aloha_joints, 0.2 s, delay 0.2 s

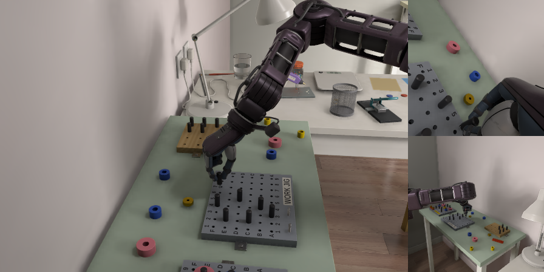R joints 102 33 -116 109 56 -48 68, 521 -35 62, 0 0 -100, 91 42 0, 0, tips 13 31 104, 14 49 105, 6 38 53, -9 35 47, -18 35 43. Torso joints 582. Base. Camera 403 672 538, 18 -87 -47, -98 -19 -3
[1.774, 0.580, -2.027, 1.905, 0.980, -0.846, 1.195, 0.01, 0.013, 0.031, 0.104, 0.014, 0.049, 0.105, 0.006, 0.038, 0.053, -0.009, 0.035, 0.047, -0.018, 0.035, 0.043, 0.582, 0.000, 0.000, 0.000]

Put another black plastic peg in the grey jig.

[1.745, 0.578, -2.027, 1.900, 0.942, -0.841, 1.213, 0.00, 0.014, 0.042, 0.100, 0.015, 0.038, 0.101, 0.005, 0.038, 0.052, -0.009, 0.035, 0.047, -0.018, 0.035, 0.043, 0.582, 0.000, 0.000, 0.000]
